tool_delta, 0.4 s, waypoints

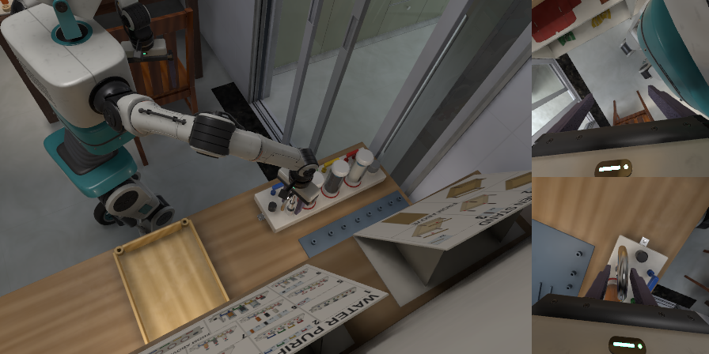R 181 1069 559, 1 100 2, -70 -1 72, 45. L -299 937 924, 1 100 0, -98 1 -22, 128. Base. Camera 1164, 8 85 52, 100 -9 0

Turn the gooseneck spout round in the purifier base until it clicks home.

R500500500501500501460 L499500500500500501500 B500500500
